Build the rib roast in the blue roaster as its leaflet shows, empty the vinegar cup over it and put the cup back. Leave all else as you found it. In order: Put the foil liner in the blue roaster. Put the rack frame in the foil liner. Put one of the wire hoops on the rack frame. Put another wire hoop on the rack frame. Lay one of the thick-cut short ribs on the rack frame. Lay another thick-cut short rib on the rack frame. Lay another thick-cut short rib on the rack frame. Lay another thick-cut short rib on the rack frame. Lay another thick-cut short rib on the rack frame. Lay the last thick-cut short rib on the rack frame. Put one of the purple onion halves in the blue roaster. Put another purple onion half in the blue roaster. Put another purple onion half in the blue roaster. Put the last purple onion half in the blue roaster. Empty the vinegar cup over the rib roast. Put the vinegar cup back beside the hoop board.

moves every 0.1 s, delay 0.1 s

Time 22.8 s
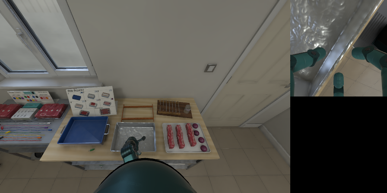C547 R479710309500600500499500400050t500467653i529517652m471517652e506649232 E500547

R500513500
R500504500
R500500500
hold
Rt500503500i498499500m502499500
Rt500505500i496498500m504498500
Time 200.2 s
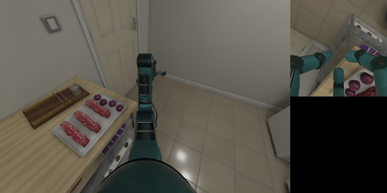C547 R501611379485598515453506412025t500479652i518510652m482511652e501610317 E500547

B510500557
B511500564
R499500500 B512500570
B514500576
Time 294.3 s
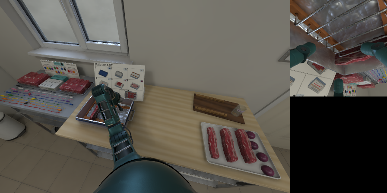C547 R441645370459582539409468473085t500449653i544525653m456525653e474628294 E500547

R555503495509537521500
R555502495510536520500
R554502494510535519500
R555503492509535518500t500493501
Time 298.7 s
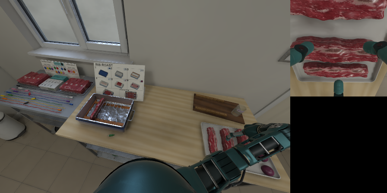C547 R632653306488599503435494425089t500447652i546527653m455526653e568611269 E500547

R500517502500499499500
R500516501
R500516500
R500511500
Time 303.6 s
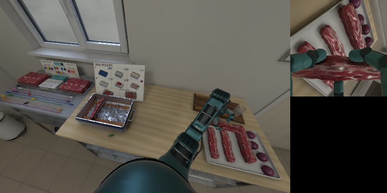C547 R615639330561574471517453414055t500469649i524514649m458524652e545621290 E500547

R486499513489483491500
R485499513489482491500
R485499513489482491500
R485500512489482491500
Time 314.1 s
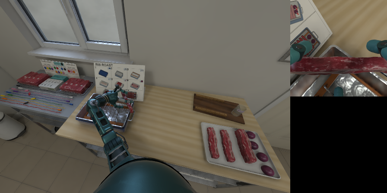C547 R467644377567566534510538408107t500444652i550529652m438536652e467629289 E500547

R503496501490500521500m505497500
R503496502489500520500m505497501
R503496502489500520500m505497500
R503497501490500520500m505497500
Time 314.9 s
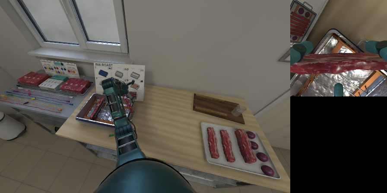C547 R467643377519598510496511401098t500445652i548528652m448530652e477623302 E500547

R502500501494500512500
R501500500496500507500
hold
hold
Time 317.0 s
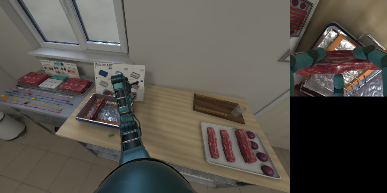C547 R468643377501600500494500400049t500469652i529517652m471517652e482620306 E500547

Rt500507500i490494500m510494500
Rt500505500i496498500m504498500
Rt500499500i496498500m499500500
Rt500504498i496498498m505497498
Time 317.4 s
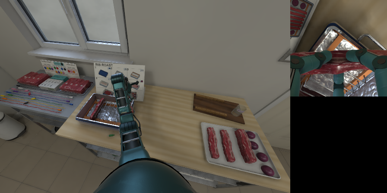C547 R468643377501600500494500400029t500478653i520512653m479512653e482620306 E500547

Rt500510496i489493495m513492494
Rt500512495i487492493m517490492
hold
Rm518490491
Ri491495496
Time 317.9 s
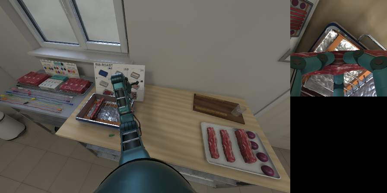C547 R468643377501600500494500400022t500483651i515509651m479512653e482620306 E500547

Ri491496496m519489491
Ri490496495m519489490
Rt500508497i490496495m520488490
Ri489496495
Ri489496495
R499495499t500508496i488496494m520488489
R496486499500502501500i488496494m520488489
R486483497500506503500t499509495i487496493m522487488
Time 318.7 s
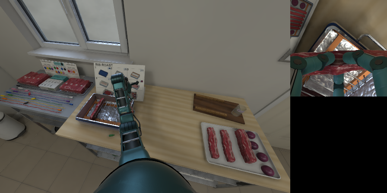C547 R467642377501600500494500400021t500484651i515508650m479512653e482620306 E500547

R473489494500512505500t499510495i486496493m522487488
R462497491499516506500t499510495i486496493
R456500490499519507500t499509496i487497494
R454501490499520508500t500510495i487492492m521488489
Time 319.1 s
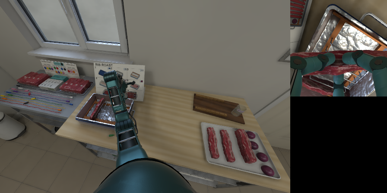C547 R457638375494600500479498402020t500484651i514508650m479512653e476617307 E500547

R454501490499520508500
R455500490499520508500
R455500489499520508500
R461502491499517507500
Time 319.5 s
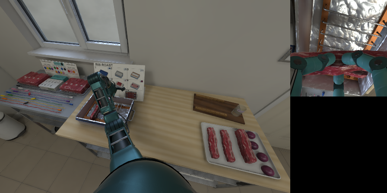C547 R437639371483598502452493413020t500485650i513507650m479512653e466614305 E500547

R470504493499513506500
R482505496499508504500
R492502498500504502500
hold
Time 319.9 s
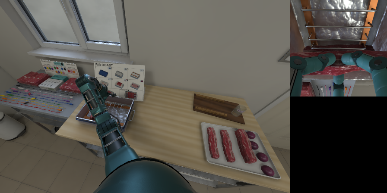C547 R424641368475597504436487424019t500485650i513507649m479512653e460611303 E500547

hold
hold
hold
R504504500501500507500
R508509499503500515500
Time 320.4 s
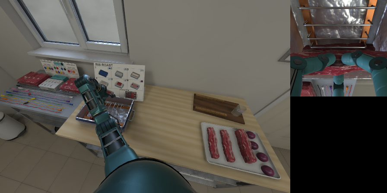C547 R423641368475597505435487425019t500485650i513507649m479512653e460611303 E500547

R510514498503499518500
R509514498503499518500
R505514499502500512500
R500513499501500506500
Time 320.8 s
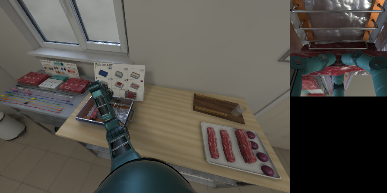C547 R425646367453588509440475424019t500485650i513507649m479512653e470623298 E500547

R498510500
R500508500
R501504500
R502502499
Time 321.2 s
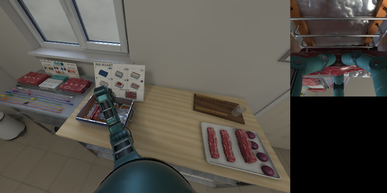C547 R425651367449585509441473424019t500485650i513507649m479512653e473626296 E500547

R502501499500500497500
R500502500499500494500
R496503501498500489500
R493504501497500485500
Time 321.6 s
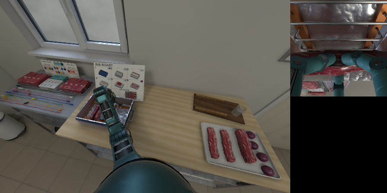C547 R426652367452587509440475424019t500485650i513507649m479512653e471625296 E500547

R492506501497501485500
R492508502497501487500
R493508502498500489500
R494507501499500491500
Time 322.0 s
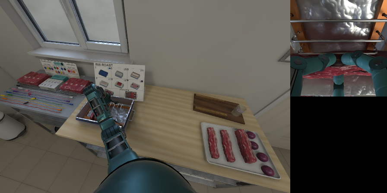C547 R423656368472596505436485425019t500486650i512507649m479512653e463618300 E500547

R496504500499500494500
hold
R500502499
hold
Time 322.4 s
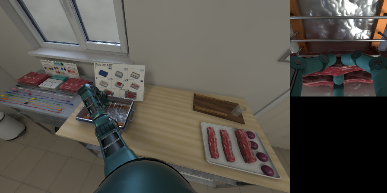C547 R422657368481598503435490425018t500486650i512507649m478512653e459613301 E500547

Ri489493494
Rt500503498i494496496m517490492
Rt500494501i503502501m507496497
Rt500488503i510506503m499500499
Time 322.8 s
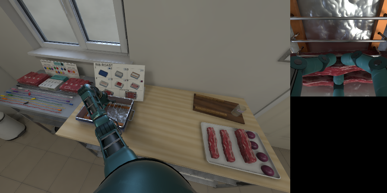C547 R422657368481598504435490425018t500486649i512507649m478513653e459613301 E500547

Rt500487503i512507503m499501499
Rt500486504i512507504
Rt500489503i510506503
Rt500491503i508505503
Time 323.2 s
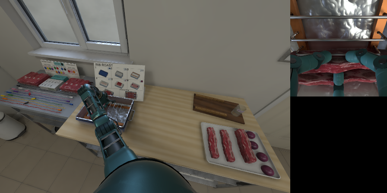C547 R421657368481598504435490425032t500476651i520512651m477513652e459613301 E500547

Rt500493502i507504502
Rt500494502
Rt500501500i499499500m503498499
R501502500t500510497i493496498m507496497
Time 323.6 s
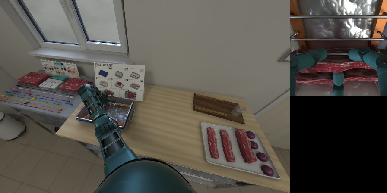C547 R421657368480598504435490425040t500470653i524514652m477513652e459613301 E500547

R501499500t500514495i488493495m512493495
R502493500t500501500i501500501m498501501
R503487500m496502502
R504483500t500495502i505503503m496502502
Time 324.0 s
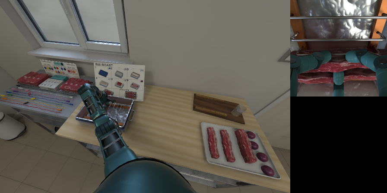C547 R422656368481598503435489425029t500477651i519511651m480512651e459613301 E500547

R504483499t500498501i503502501
R502490499i501500500
Rm500500499
hold
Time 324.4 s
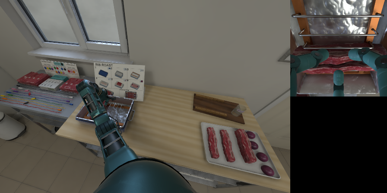C547 R423650368480598503435490425038t500473653i524514653m476514653e459612302 E500547

R500500500
hold
R504497501501503502500t500496500i503502500m497502500
R512491503503511507500t500490500i508505500m492505501
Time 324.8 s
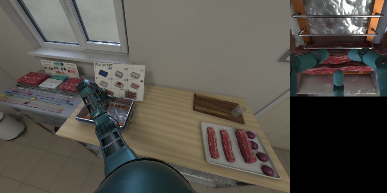C547 R423650368480598503434489425038t500473653i524514653m476514652e459612302 E500547

R523489506504521513500t500486500i513507500m487507501
R532492508506530519500t500483500i515509500m485509500
R538498509507535523500t500483500i516509500m484509500
R541501509508537524500
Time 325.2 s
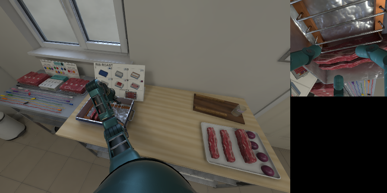C547 R433646371463591521416477451070t500456653i537521653m463521653e467619300 E500547

R541501509508538523500
R541501508507539523500
R542501508507538523500
R544501508507539522500
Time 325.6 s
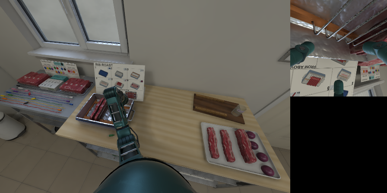C547 R451646376456571555414450497089t500447653i545526653m454526653e480631294 E500547

R545501508507539522500
R546500507508539522500
R547502505507540522500
R550505504506540522500t500488500
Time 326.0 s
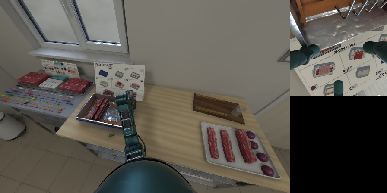C547 R470644380476551583444423531081t500459652i546526653m454526653e489638287 E500547

R550506504505539522500t500484501
R548500504506540522500t500496500
R546499501506540521500t500501500
R546499499506539521500t500502500
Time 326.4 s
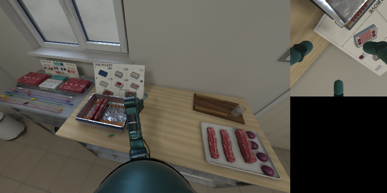C547 R492645381513542590496410543091t500445653i546526653m454526653e493641282 E500547

R547499499506540521500
R547499498506540522500
R546499497506540522500
R545499496506540522500
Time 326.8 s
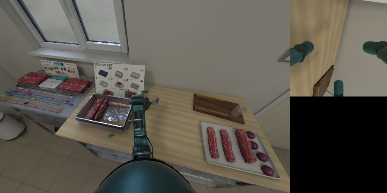C547 R513645380549545575545414522089t500446653i546526653m454526653e497640285 E500547

R545498495505539522500
R544498495505539522500
R543498494505539522500
R542498494505539523500
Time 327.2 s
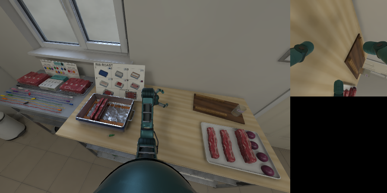C547 R533645377567560543572433480089t500446653i546526653m454526653e503635293 E500547

R541498494505539523500
R540497493505539523500
R540498493505539524500
R539498493505538524500
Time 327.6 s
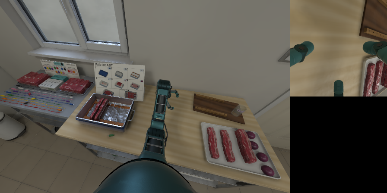C547 R550644374558581510565461435089t500446653i546526653m454526653e513627301 E500547

R538498493505538524500
R537498494506538524500
R537498495506537524500
R535499495506536524500
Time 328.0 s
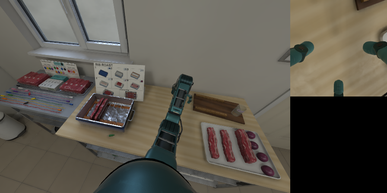C547 R566644370525596492528485405089t500446653i546526653m454526653e529617305 E500547

R532499495505534523500
R526499495504528519500
R519499496504520513500
hold
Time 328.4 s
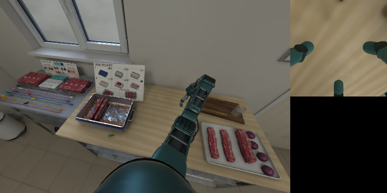C547 R577644368491599494485493401089t500446653i546526653m454526653e543608304 E500547

R501500500501502501500
R499500501
hold
B499500498
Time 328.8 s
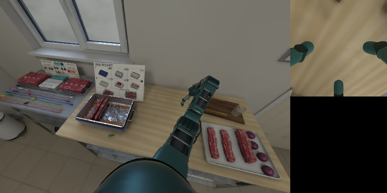C547 R579644368487599496481494402089t500446653i546526653m454526653e545607303 E500547

B495500490
B488500477
R501499498 B480501462
B474501450
